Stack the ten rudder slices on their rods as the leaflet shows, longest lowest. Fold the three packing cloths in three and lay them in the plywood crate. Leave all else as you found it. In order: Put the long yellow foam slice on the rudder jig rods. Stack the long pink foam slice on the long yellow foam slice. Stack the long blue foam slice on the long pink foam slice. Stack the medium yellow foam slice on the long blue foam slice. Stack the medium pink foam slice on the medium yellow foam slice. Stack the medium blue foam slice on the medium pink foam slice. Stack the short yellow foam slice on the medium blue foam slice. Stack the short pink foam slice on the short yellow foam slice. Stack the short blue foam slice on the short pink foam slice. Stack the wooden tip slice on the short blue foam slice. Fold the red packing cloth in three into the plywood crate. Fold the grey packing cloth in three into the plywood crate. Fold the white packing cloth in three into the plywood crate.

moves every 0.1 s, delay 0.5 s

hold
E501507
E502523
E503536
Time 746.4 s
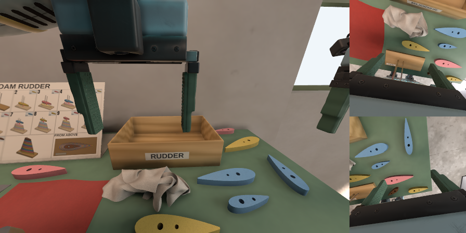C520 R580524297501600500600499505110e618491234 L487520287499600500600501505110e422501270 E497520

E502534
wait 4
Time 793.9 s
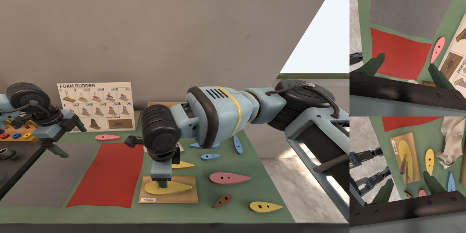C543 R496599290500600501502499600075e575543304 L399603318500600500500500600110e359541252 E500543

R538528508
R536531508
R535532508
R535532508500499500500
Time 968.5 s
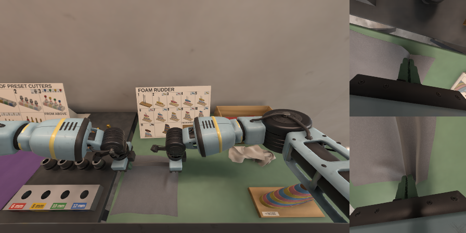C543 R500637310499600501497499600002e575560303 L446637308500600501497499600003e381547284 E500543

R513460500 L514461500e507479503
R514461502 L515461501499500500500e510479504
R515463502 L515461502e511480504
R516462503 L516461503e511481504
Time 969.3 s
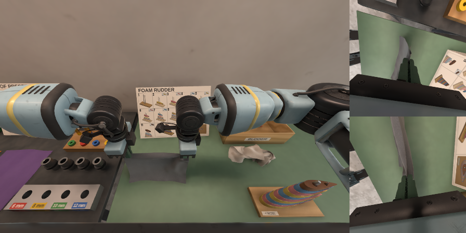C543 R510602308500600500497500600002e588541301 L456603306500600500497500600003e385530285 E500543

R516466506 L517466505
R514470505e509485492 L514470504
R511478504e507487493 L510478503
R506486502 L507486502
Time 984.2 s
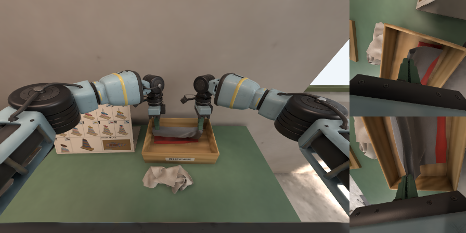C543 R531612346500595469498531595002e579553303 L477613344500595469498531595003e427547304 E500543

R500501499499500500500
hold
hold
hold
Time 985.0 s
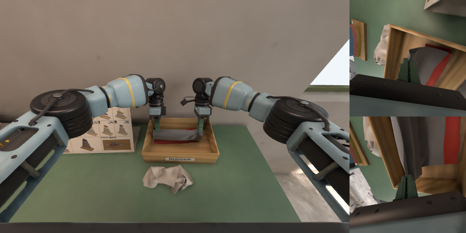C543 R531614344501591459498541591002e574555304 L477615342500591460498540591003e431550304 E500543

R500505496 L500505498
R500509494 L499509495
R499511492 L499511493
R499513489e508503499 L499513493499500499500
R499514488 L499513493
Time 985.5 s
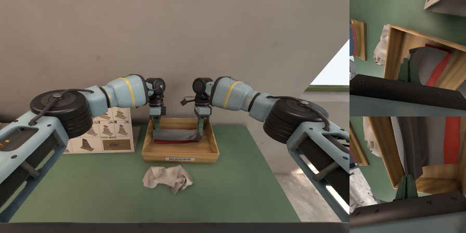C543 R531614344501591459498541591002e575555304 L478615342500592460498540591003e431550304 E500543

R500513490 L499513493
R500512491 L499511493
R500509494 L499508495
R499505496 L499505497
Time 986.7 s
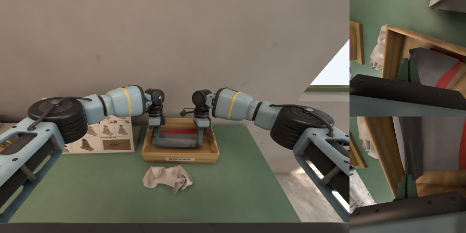C543 R531624336501591459498541591002e581560302 L477625337501591459498541591003e427555304 E500543

R500499509 L500498509501500500500
R500498514501500500500 L500498513
R500499518503500500500 L499498517502500501500
R499500520504500500500 L500499519504500501500
R499502521506500500500 L500500521506501500500
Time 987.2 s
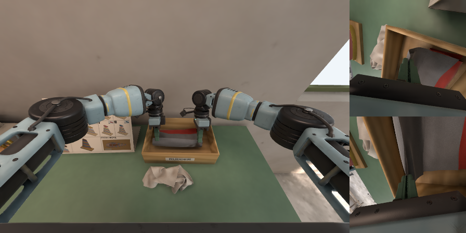C543 R531624337501591459498541591002e580560302 L477625338501591459498541591003e427555304 E500543

R499503521508500500500 L500503522507501500500
R500505521508500500500 L499506521508500500500
R499508521508500500500 L500508520509500500500
R499511519509500500500 L499510520509500500500
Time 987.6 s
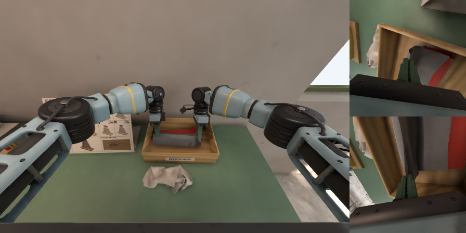C543 R531624344500593462498538593002e575559303 L476624344500592462498538592003e433555304 E500543

R500512517509500500500 L500512518509500500500
R500514515508500500500 L500514516508500501500
R500516514507500500500e496503500 L500515515508500501500
R500516511506500500500e497504500 L500516512507500500500
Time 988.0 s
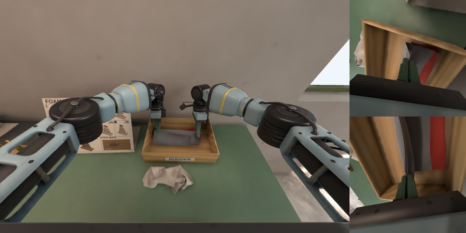C543 R530626353500596472498528596002e570560304 L476626353500596473499527596003e437556304 E500543

R500515509505500500500e497506498 L500516508505500500500
R499512505504500501500e499506499 L500513505503500500500
R500510503 L500510503502500500500
R501506502501500500500 L499506502
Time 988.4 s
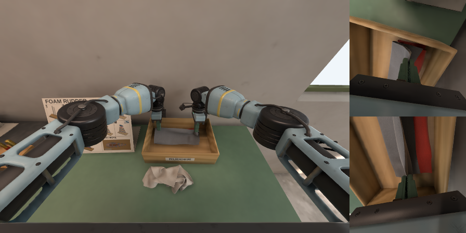C543 R530632359501599484498516599002e568561304 L476632360500599484499516599003e441558304 E500543

L500501501501500500500
L500500500
hold
hold
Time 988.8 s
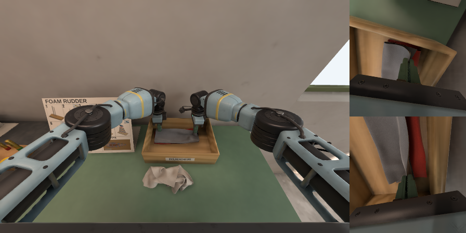C543 R530637362500599489498511599002e567564303 L476638363500599489499511599003e442562303 E500543

R500500500
hold
R500500502501500500500
R500500504 L500500501
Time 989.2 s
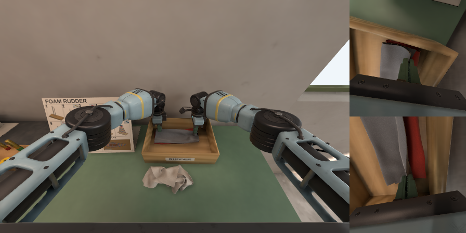C543 R530638362500599490498510599002e567564303 L476638363500600490499510599003e442562303 E500543

R501500506501500500500 L500501501
R501501507501500500500
R501501506
R500501505501500500500
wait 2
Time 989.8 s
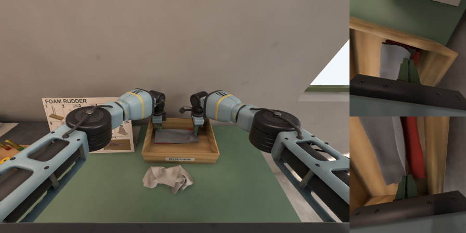C543 R530638364500600491498509600002e566564303 L476638363500599490499510599003e443562303 E500543

hold
L500501500
hold
hold
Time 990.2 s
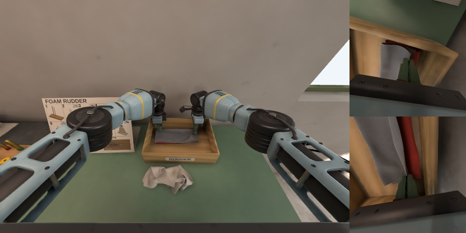C543 R531638366500600492498508600002e563565303 L476639363500599490499510599003e443562303 E500543

hold
R500500500500500500523 L500500500500500500523
hold
hold
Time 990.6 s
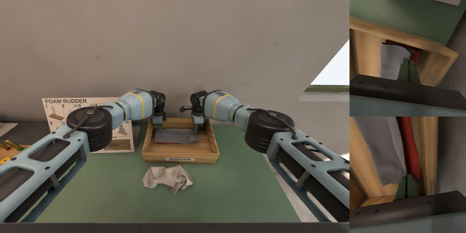C543 R531638366500600492498508600002e563565303 L476639363500600490499510599003e443562303 E500543

hold
hold
hold
R500494500 L500494501
R500487501 L500487501
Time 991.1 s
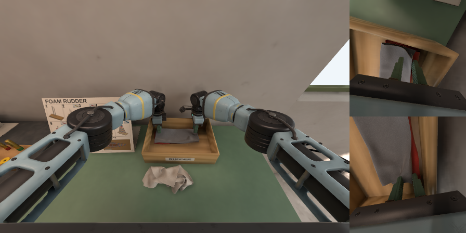C543 R531638366500600492498508600025e563565303 L476639363500599490499510599026e443562303 E500543

R501478501 L500477501
R501472498 L499471498
R501469492501500500500 L497468492502499500500
R501469484503500500500e534478499 L495469485503500500500e461469501
R502471478503500500500e537478497 L494471479504500500500
R502473476503500500500e533481495 L494472476503500500500
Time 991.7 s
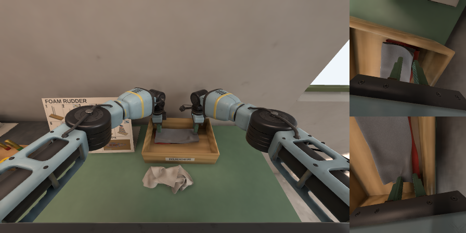C543 R531634366500600492498508600025e565562304 L476635364500600490499510600026e441559304 E500543

R502477478502500500500 L493475478503500500500
R502479481502500500500 L494477481503500500500
R501484485 L496484486502500500500
R501490490501500501500 L498490491501500500500
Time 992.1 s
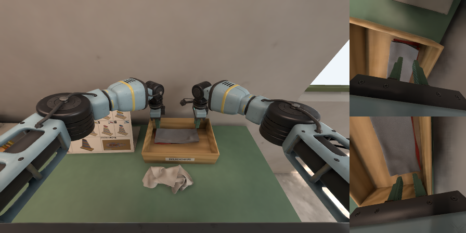C543 R531621362500600495498505600025e578553303 L475622359500600494499506600026e426547304 E500543

R500495496 L499496496
R500499499500500500500 L500499499
hold
hold
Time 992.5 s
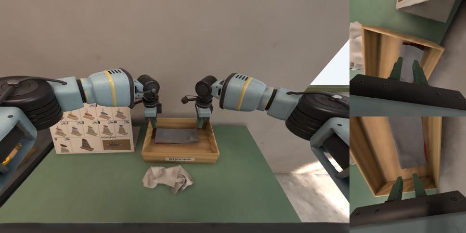C543 R532611353500600499498501600025e588548301 L472611350500600499499501600026e415538301 E500543

B499500500
B490500500
B475500500
B461500500
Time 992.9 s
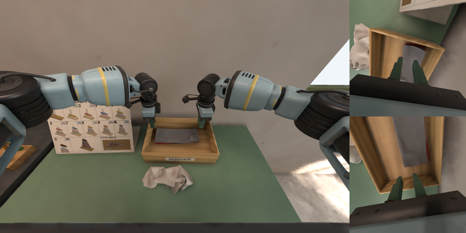C543 R532609351500600500498500600025e589547300 L472609349500600500498500600026e414538301 E500543

B454500500
B455500500
B465500500
B482500500
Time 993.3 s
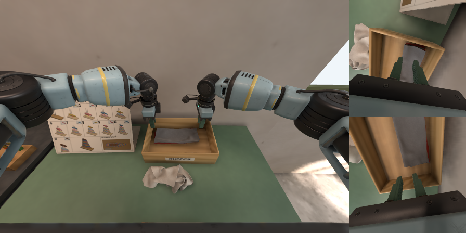C543 R532610350500600500498500600025e589547297 L472610348500600499498501600026e414537297 E500543

hold
hold
hold
hold
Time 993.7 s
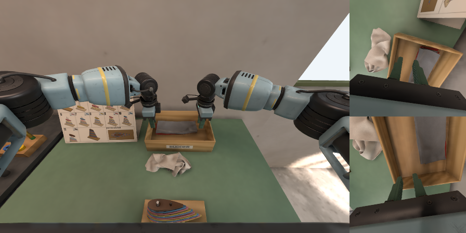C543 R532609351500600501498499600025e589547300 L472609349500600500499500600026e414538301 E500543

hold
hold
hold
hold
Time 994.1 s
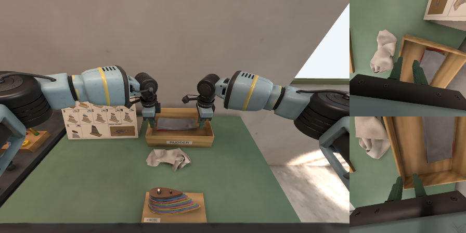C543 R532610351500600500498500600025e589547300 L472610349500600500498500600026e414538300 E500543

hold
R499500496502498501507
R497501493504495501500
R496502488506491502500
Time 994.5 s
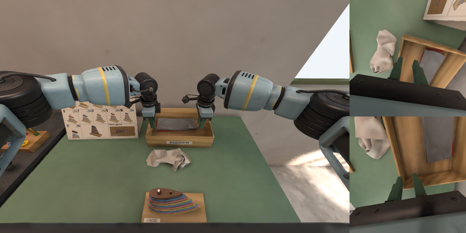C543 R532609351500600500498500600025e589547300 L472609349500600500499500600026e414538301 E500543

R494502484508488503500
R493502481509487503500
R492502480510486503500
R491503479510485504500
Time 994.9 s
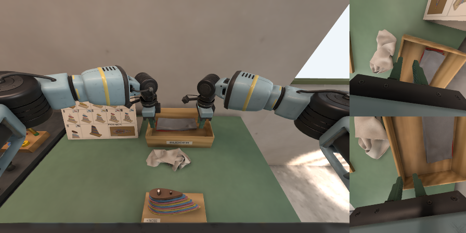C543 R532610350499600502496498600032e591547300 L472609349500600500499500600026e414538301 E500543

R491503479510485504500
R491503479510485504500
R490504479510486504500e514502492
R489506479510486505500
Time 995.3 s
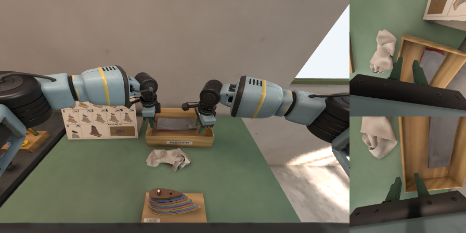C543 R529610343494599514479485597032e599548297 L472609349500600500499500600026e414538301 E500543

R487508479510486506500
R486511479510486507500
R484513480511487508500
R482517480510488509500
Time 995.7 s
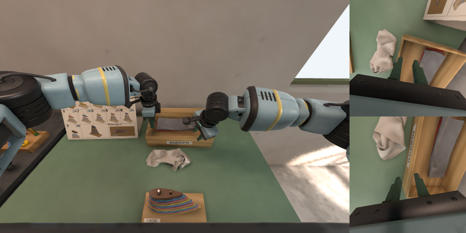C543 R525612334484595527460469586032e606550293 L472609349500600500499500600026e414538301 E500543

R481519480510488510500
R480521480510488510500
R479521480510489510500
R480520481509490510500
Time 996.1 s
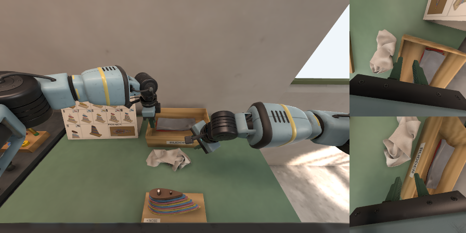C543 R519616325469588536447452570032e610555289 L472609349500600500499500600026e414538301 E500543

R483517483508491509500
R488513488506493507500
R493508492504496505500
R497504496502498502500
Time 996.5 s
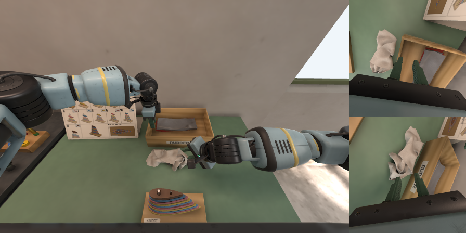C543 R510624317451576542444436552032e612568285 L472609349500600500499500600026e414538301 E500543

hold
hold
R498502502
R495504503
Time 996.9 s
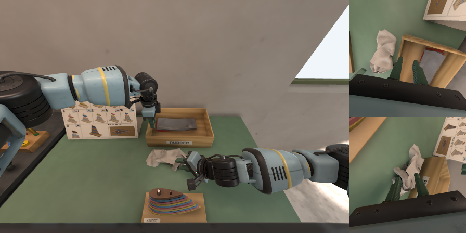C543 R504631311438566543446425538032e613577281 L472609349500600500499500600026e414538301 E500543

R492506505
R489508507
R487508508
R486507509
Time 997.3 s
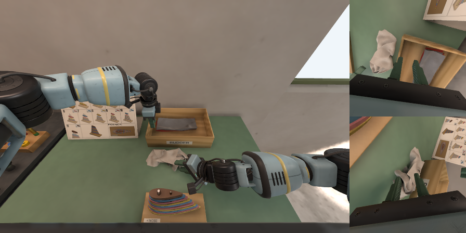C543 R504632310437565543446424536032e613578281 L472609349500600500499500600026e414538301 E500543

R487505509e486502509
R488503508e488500508
R491502507e491501505
R495502504e495501503
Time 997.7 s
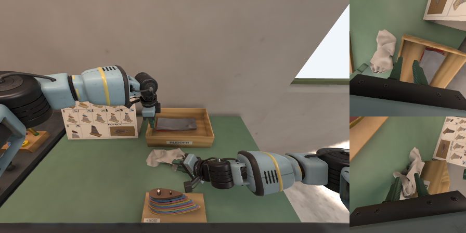C543 R500635312437565543446424536032e608580283 L472609349500600500499500600026e414538301 E500543

R498501501e498501501
Re499500500
hold
R500501500
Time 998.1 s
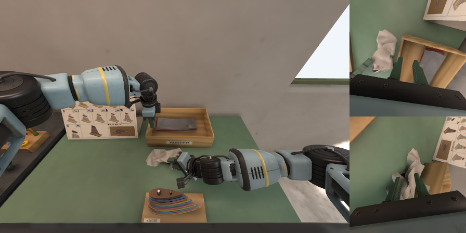C543 R494636316437565543447424536032e603581286 L472609349500600500499500600026e414537301 E500543

R500501500500500500497
R500500500500500500496
hold
hold
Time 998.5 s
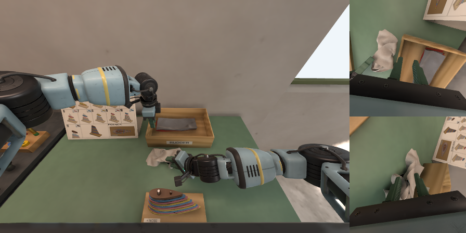C543 R493637317437565543446424536032e602581287 L472609349500600500499500600026e414538301 E500543

hold
hold
R500500500500500500497
hold
R500500500500500500497
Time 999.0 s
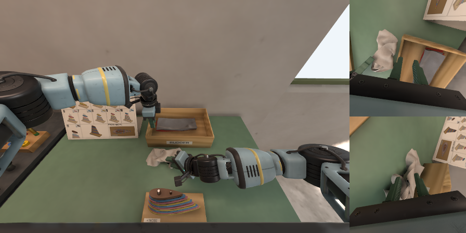C543 R493637317437565543446424536031e602581287 L472610349500600500499500600026e414538301 E500543

hold
R500500500500500500497
hold
R500500500500500500497
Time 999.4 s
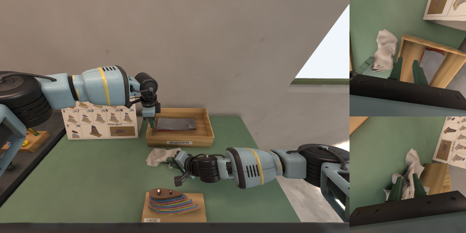C543 R493637317437565543446424536025e602581287 L472610349500600500499500600026e414538301 E500543

hold
R500500500500500500497
hold
R500500500500500500497
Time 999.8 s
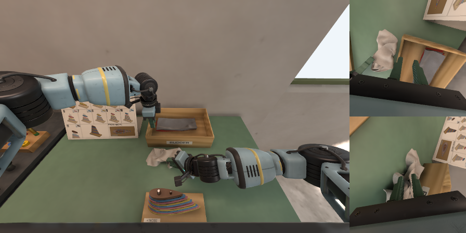C543 R493637317437565543446424536019e602581287 L472610349500600500499500600026e414538301 E500543

hold
R500500500500500500497
hold
R500500500500500500497
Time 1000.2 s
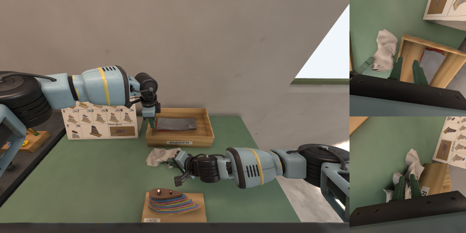C543 R493637317437565543446424536013e602581287 L472610349500600500499500600026e414538301 E500543

hold
hold
hold
hold
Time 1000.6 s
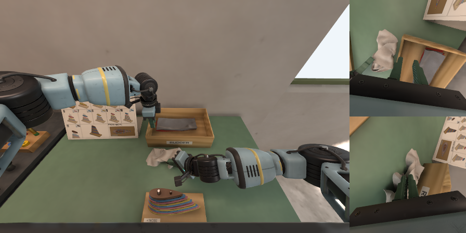C543 R493637317437565543446424536005e602581287 L472610349500600500499500600026e414538301 E500543

R500500500500500500508
hold
hold
hold
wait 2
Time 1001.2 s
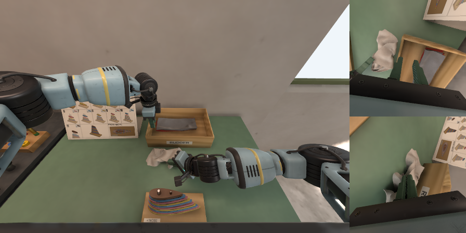C543 R493637317437565543446424536002e602581287 L472610349500600500499500600026e414538301 E500543

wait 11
R500494501499501500500 L497499498500500498524
R500488502497502500500 L494498495500500496500
R500480502494504500500 L489497492500500493500
R500473503491506500500 L486496489500500491500
R500468503490507500500 L483495488500500489500
R500465503489507500500 L482495487500500489500
R500465503489506500500e497469511 L482496487500500489500
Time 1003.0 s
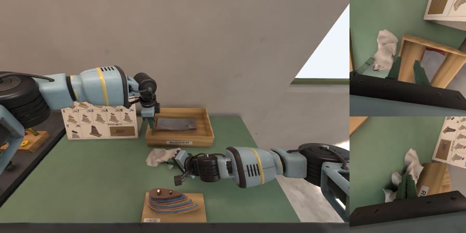C543 R493634317437565542447424539002e602580287 L471609348502600500499500600045e411538300 E500543

R500464504489507500500 L482495486500500488500
R499465504489507500500 L482494486500500488500
R499465503489507500500 L482494487500500488500
R499465502489507500500 L483495487500500488500
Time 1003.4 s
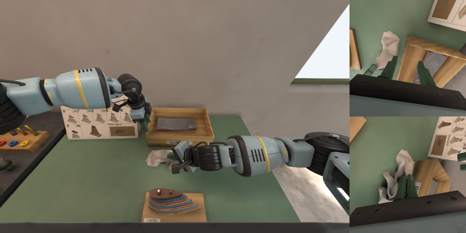C543 R493621318441571539452431554002e602570291 L464607343517599500498500600050e397539294 E500543

R499464501489507500500 L483494487500500488500
R499464501489507500500 L484494487500500488500
R499464501489507500500 L486494488500500487500
R498464500489507500500e494476503 L488494488500500487500
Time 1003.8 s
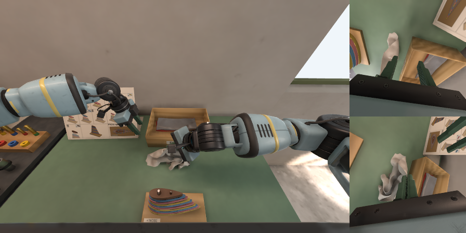C543 R493606320444576533459440569002e600558295 L457605337534594501498500600050e382542285 E500543

R498465500490507500500e493476503 L489494489500500487500
R498464499490507500500 L490495490500500487500
R498464499489507500500 L490495491500500487500
R498463500489507500500 L491493491501500487500
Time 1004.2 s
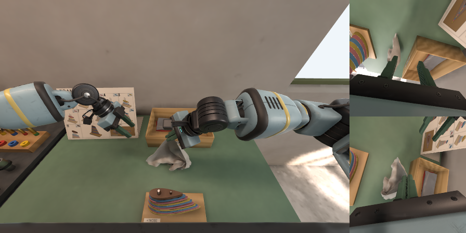C543 R493590320447581525467453582002e598549297 L450602331551586501498500600050e371546274 E500543

R498465500489506500500 L492494490500500487500
R498465500489507500500 L492494490500501487500
R497464500490507500500e490480500 L492494491500501488500
R497463500490507500500e490479499 L492494491500500488500
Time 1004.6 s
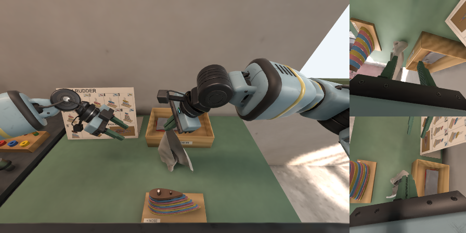C543 R492574319449584518477466591002e595539298 L445599327566575501498500600050e365550264 E500543

R498464499489507500500e490481499 L492494491500500487500
R498467499490507500500 L492495492500500488500
R498471500492506500500 L493496493500500490500
R498478500494504501500 L495496495500500492500
